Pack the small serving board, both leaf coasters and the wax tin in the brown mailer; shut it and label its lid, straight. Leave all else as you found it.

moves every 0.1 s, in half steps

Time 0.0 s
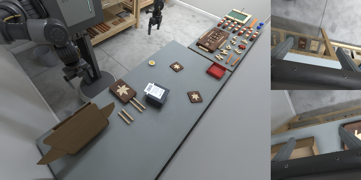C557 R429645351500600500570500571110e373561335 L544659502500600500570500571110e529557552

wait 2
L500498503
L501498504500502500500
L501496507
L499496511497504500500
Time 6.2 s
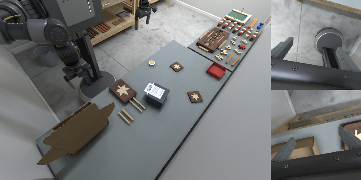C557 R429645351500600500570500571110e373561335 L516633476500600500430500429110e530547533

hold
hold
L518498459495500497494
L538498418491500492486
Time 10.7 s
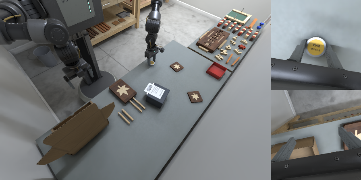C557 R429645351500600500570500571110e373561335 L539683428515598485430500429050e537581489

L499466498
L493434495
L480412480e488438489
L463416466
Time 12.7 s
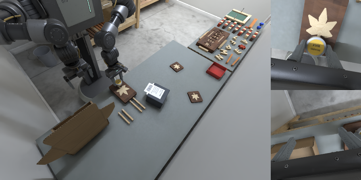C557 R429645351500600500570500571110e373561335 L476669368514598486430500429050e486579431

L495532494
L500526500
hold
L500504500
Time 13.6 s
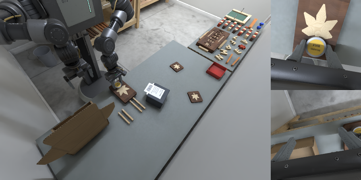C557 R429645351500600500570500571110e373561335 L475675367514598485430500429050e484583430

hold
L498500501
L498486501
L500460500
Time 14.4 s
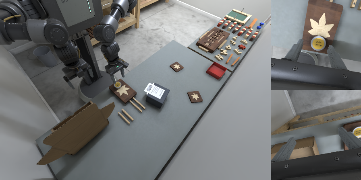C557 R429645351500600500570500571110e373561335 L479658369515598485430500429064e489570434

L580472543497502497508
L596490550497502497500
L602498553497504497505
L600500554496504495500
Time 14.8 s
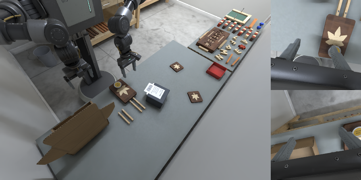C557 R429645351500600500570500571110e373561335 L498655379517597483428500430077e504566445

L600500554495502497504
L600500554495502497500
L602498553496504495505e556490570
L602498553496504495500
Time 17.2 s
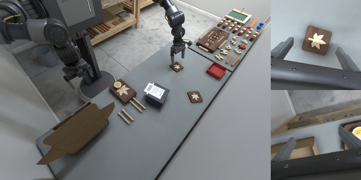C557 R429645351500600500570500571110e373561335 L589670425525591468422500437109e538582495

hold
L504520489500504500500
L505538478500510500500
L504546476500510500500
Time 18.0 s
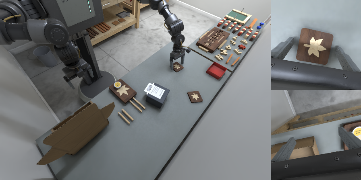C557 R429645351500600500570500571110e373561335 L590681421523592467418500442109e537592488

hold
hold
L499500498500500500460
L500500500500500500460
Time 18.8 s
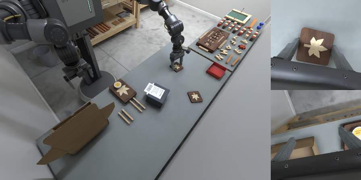C557 R429645351500600500570500571110e373561335 L590683421523592467418500442083e537593488

L500500500500500500490
L500500500500500500490
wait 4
L499468498
L496434498
L491404495
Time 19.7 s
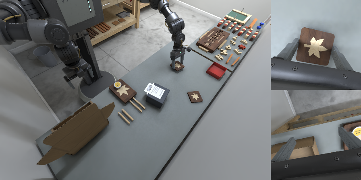C557 R429645351500600500570500571110e373561335 L590679421523591467418500442083e537588489

L482396491
L470402480
L457422471500498500500
L437452456500496500500
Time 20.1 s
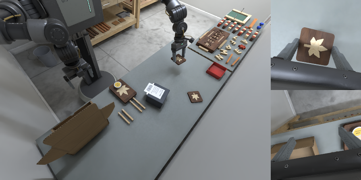C557 R429645351500600500570500571110e373561335 L584657417524591467419500442083e537576492

L421478446501496502500
L410494440501496502500
L408496437500496500500
L404500435500496500500e478488446
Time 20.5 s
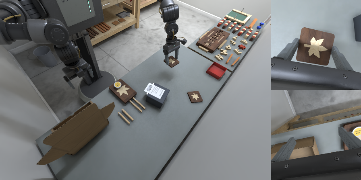C557 R429645351500600500570500571110e373561335 L567654406525591468421500439083e535573485

L404500435500494500500
L404500435
L404500435500496500500
L405500436500496500500
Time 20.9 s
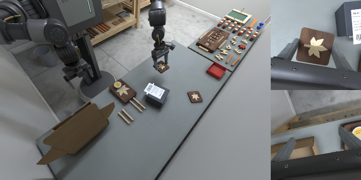C557 R429645351500600500570500571110e373561335 L549654394526591469423500437083e529572472

L404498435500494500500
L406500438500494500500
L405500436500496500500
L406500438500496500500
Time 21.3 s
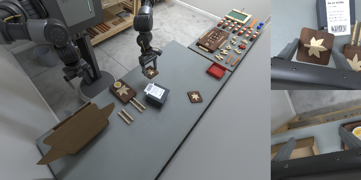C557 R429645351500600500570500571110e373561335 L527655379527591470425500434083e519572457

L405498436500496500500e432498429
L405500436500494500500
L406500438500494500500
L407504439500496500500
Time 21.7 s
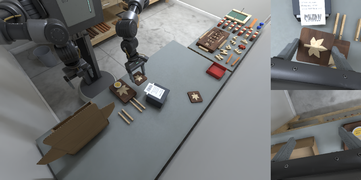C557 R429645351500600500570500571110e373561335 L507655366528592471428500431083e503573442

L416510443500496500500
L432526453
L448542466
L465560477
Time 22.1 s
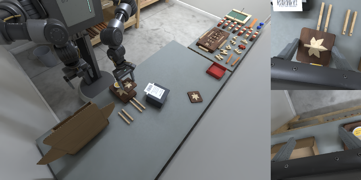C557 R429645351500600500570500571110e373561335 L492660356528592472429500429083e488579432

L476570484497500500500
L487560490
L492544496
L496530498500500500500
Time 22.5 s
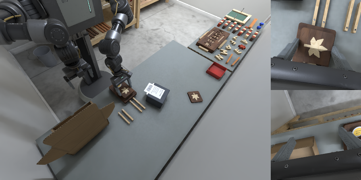C557 R429645351500600500570500571110e373561335 L489672354528591471429499429083e483588429

L498524501
L500514500
hold
hold
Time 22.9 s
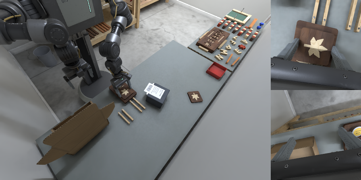C557 R429645351500600500570500571110e373561335 L488675354528591471429500429083e482590429

hold
R500498506500472500486e502474509 L501500502500500500513
R499498511500444500472e504450517 L501496502
R499496514500430500500e506458516 L501474502
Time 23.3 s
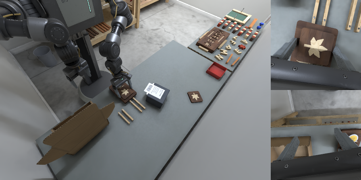C557 R429645352500600500550500586084e373556337 L489675354528591471429500429096e483590429

R499496517500428500478e505478509 L502444506
R499496517500428500500e504490505 L511420522504500505500
R499498514500428500485e504492505 L519410541511498509500
R499498514500430500500e504492505 L532416560510492512500e552428534
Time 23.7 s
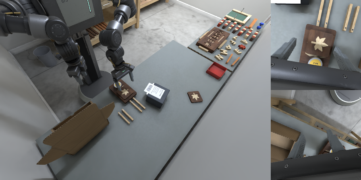C557 R429644355500600500501500600054e374553338 L491658359525593475430500428096e488579432

R500496516500430500486e504492505 L539430572509484514500e556424545
R500496516500428500500e504492505 L546454586505468512503e557428549
R500498516500428500500e504492505 L550474594503452510504e552440550
R499498514500430500500e504492505 L554486598502446509500e553450554
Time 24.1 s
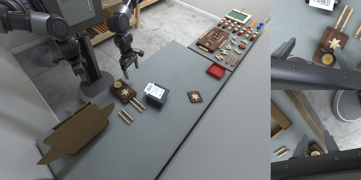C557 R429644359500600500452500588041e375551339 L501650376523596483450497413100e500565442

R499498514500430500500e504492505 L556490601502444509500e556460560
R499498514500430500500e504492505 L557492606502444509500e558472563
R500498516500428500500 L557492606501442510504e554468567
R500496516500428500500 L557494606499442508500e553474570
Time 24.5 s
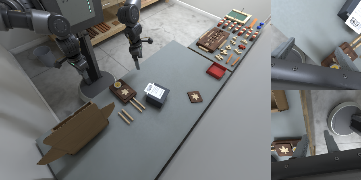C557 R429643361500600500419500559041e376550340 L511648395523597491483495402104e512558455

R499496514500430500500 L556494604501442507500e553484573
R499498514500430500500 L555492603502444509500e546478576
R499498514500428500500 L556492601502444509503e541480577
R499498514500428500500 L554490601501444510500e543488582
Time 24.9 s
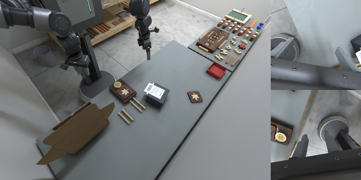C557 R428643364500600500400500505041e377548341 L524646418518598500528495404107e522553470

R497496515500430500500 L554492601501444510500
R499498514500430500500 L554492601501446507500
R500498516500430500500 L554492601501446507503
R499498514500430500500 L552492600501446507500e525492589
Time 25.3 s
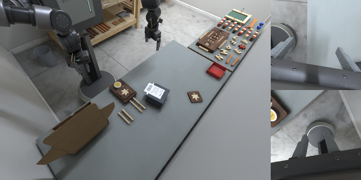C557 R428642367500600500407500462041e378547342 L534645436512599505559497419110e531554489

R499498514500428500500 L549492592501448507500e514484582
R499496514500430500500 L530494558500466506500e506488550
R497496515500430500500
R497498513502430499500e502490506 L501500502
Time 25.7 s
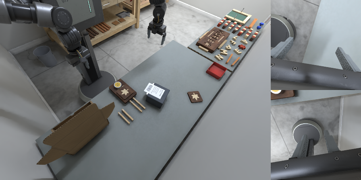C557 R428642371500600500443500418041e380546343 L541644449506600507578500437110e533552501

R498500510502430499500
R497498513500428500500
R500498516500432500500
R501498510500458500500
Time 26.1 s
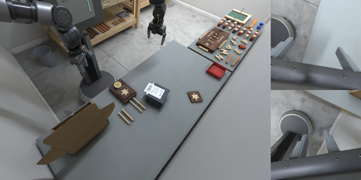C557 R428641373500600500487500401041e381544344 L541644449507600507577500437110e533552501

hold
hold
hold
R498500501500500500500
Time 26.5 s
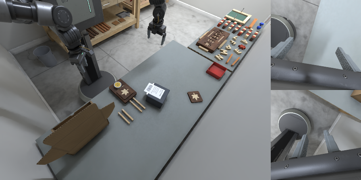C557 R428641373500600500490500401041e381544344 L541644449507600507577500437110e533552501

B501500501
B505500508
B514500521
R504500499 L503502500 B524501535
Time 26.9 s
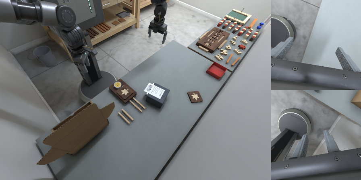C557 R434641373501600500494500400041e387544342 L544643453507599507580499440110e534552503

R509502498 L507504499 B532501548
R512502498 B539502557
L505502503 B544503565
R503500503 B547503570
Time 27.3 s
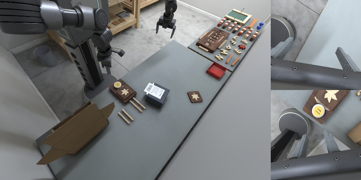C557 R469641371500600500513500401041e424544333 L562644471505599509590500456110e541552517

B548503570
B546503567
B543503564
B537502555
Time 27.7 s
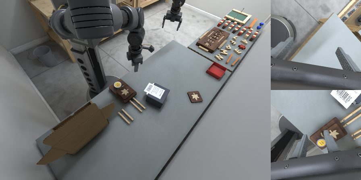C557 R502642377500600500531500405041e471545331 L575644492503600509596500473110e546552536

L496498501 B530502544
B521501531
R493498498 L495496497 B511501515
R491498495 B504500502
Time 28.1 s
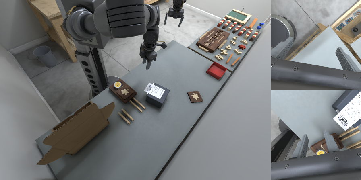C557 R520642383500600500540500408041e493545334 L581644504502600509599500483110e548552545

B500500493
B499500485
B499500476
L503502497 B499500467
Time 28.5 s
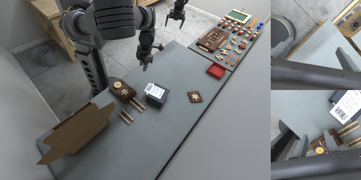C557 R514641377500600500535500406041e487545331 L582644495503600509597500477110e551552539

R500500497 B500500460
B500500453
B499500446
L499498498 B499500440
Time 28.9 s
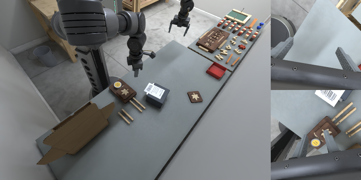C557 R503641367500600500523500403041e468545324 L586644475504600509594500465110e562552521

B499500434
B499500430
R499500498 L499500498 B499500427
B499500423
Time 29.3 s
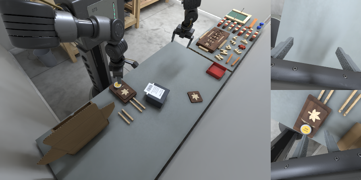C557 R482641354500600500501500400041e438545319 L586644442506600508584500446110e572552492

R497500500 B499500421
L499498498 B499500418
B499501418
B499500420
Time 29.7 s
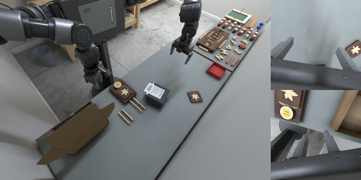C557 R450642344500600500474500404041e403545322 L574644399508600506566500425110e575552456

B499501421
L500500503 B499501423
B499501426
B499501429
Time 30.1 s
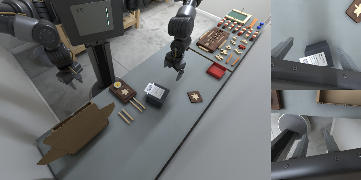C557 R422641343500600500452500412041e371545333 L556644368509600504546500411110e570552422

B499501433
B500501439
B500501446
B500501452
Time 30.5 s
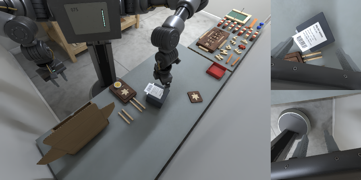C557 R403642346500600500438500421041e348545346 L539644349510599503531500405110e560552397

L503500503 B500501458
R503498500 B500501466
B499501475
L503500500 B500501483
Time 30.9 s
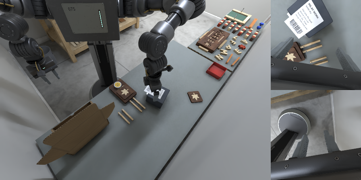C557 R391641350500600500430500429041e336544356 L527644338510599502521500402110e553552383

R503500500 L504500502 B500501491
hold
hold
hold
